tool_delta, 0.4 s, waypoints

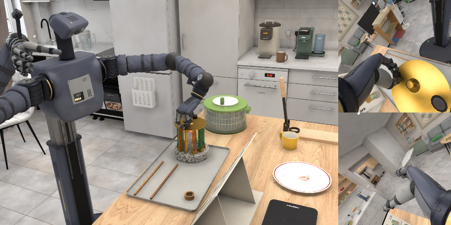R -368 219 959, 92 13 -37, -37 -5 -93, 96, tips 15 -12 123, 21 106 124, 4 106 125, -13 107 122, -28 104 102. L 35 677 1411, 0 100 -1, 86 0 50, 18, tips 15 -30 124, 24 -63 126, 6 -62 125, -10 -43 56, -22 -42 51. Camera 866, -2 40 92, 100 6 0

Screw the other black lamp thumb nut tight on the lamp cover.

R500500499500500500500 L500499499500501559485t501490498i499505499m500504498r500500500l500500500
